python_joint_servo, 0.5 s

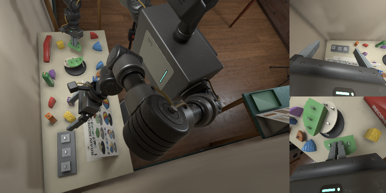R joints 65 85 -109 100 -33 4 -115, 341 -542 933, 19 25 -95, 59 -80 -10, 5. L joints 129 5 -102 127 -83 -13 5, 512 59 1331, 71 -1 -71, -32 -89 -31, 110. Torso joints 918. Base. Camera 484 281 1955, -36 -24 -90, -85 48 21
right.servo_j([1.132, 1.489, -1.905, 1.738, -0.577, 0.068, -2.011])
right.gripper.move(0.005)
left.servo_j([2.249, 0.082, -1.783, 2.212, -1.453, -0.223, 0.092])
left.gripper.move(0.110)
torso.move(0.918)
base.move(0.000, 0.000, 0.000)

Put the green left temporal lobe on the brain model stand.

right.servo_j([1.153, 1.443, -1.881, 1.632, -0.640, 0.324, -2.382])
right.gripper.move(0.000)
base.move(0.000, 0.000, 0.001)
